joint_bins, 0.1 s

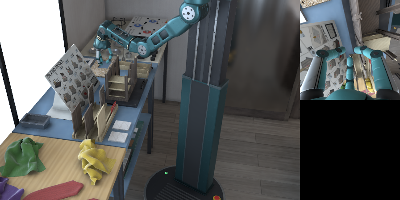R joints 88 40 68 -15 -71 -160, 73 -571 217, -2 1 -100, 31 95 0, 27, tips 0 -22 153, 19 11 152, -19 11 152. Torso joints 845. Base. Camera 1406 690 1120, -69 -48 -54, -58 82 1

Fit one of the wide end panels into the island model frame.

119 122 138 128 125 127 47 128 128 128 128 128 128 128 128 128 128 128 128 128
